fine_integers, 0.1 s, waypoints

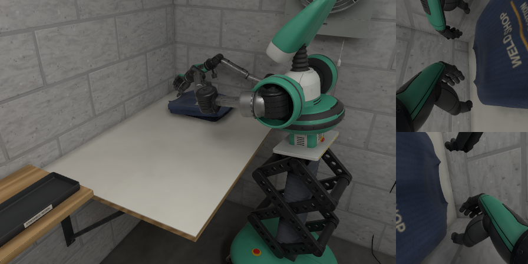R 776 -236 935, 42 -38 -82, 75 66 7, 52, tips 15 13 124, 21 80 125, 4 80 125, -13 81 121, -28 83 109. L 741 -30 931, 51 27 -82, -62 77 -13, 52, tips 15 -13 124, 21 -81 125, 4 -80 125, -12 -81 121, -27 -83 109. Base. Camera -364 1230 1563, 54 -70 -47, -79 -61 1
77617,-23621,93451,10737,23196,-2407,5227,1510,1304,12426,2081,8033,12498,368,8031,12544,-1259,8099,12150,-2773,8300,10913,74064,-3040,93119,-8883,23714,1062,5218,1495,-1324,12408,2090,-8058,12545,371,-8026,12519,-1212,-8087,12136,-2716,-8276,10947,0,0,0

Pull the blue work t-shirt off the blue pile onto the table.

79020,-23800,92451,10095,22902,-2517,5226,1428,1206,12432,2084,8028,12501,365,8027,12548,-1240,8105,12162,-2819,8206,10985,75467,-3219,92119,-8750,23661,1006,5222,1500,-1176,12423,2096,-8047,12540,367,-8038,12520,-1222,-8055,12136,-2807,-8250,10967,31,-65,4
